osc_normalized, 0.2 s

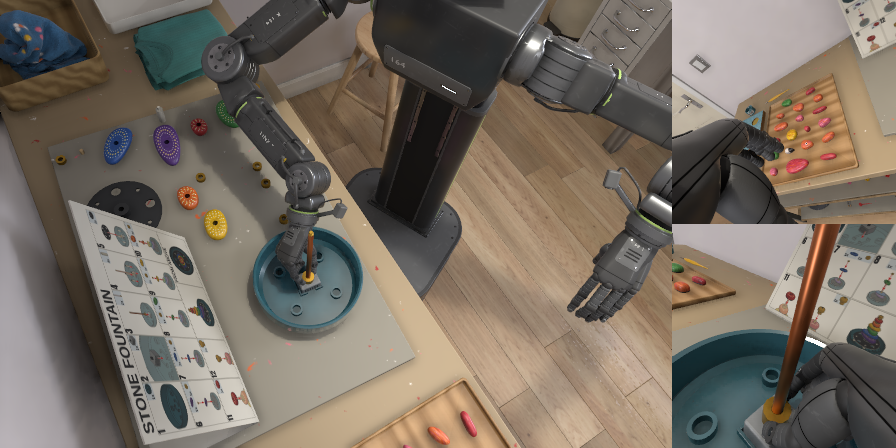R 523 4 60, 8 48 -87, 99 -15 1, 9, tips 12 25 104, 12 56 106, 6 38 53, -8 35 48, -18 35 43. L 378 425 324, 0 0 -100, -100 0 0, 81, tips 13 10 103, 18 -89 104, 3 -90 105, -11 -90 102, -24 -88 86. Base. Camera 884 227 1068, -43 -21 -88, -55 83 7

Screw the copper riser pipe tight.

[-0.003, 0.007, 0.002, 0.002, 0.009, -0.250, 1.00, 0.000, 0.000, 0.000, 0.000, 0.000, 0.000, 0.000, 0.000, 0.000, 0.000, 0.000, 0.000, 0.000, 0.000, 0.000, 0.001, 0.003, -0.001, 0.000, 0.000, 0.000, -1.00, 0.000, 0.000, 0.000, 0.000, 0.000, 0.000, 0.000, 0.000, 0.000, 0.000, 0.000, 0.000, 0.000, 0.000, 0.000, 0.000, 0.000, 0.000]
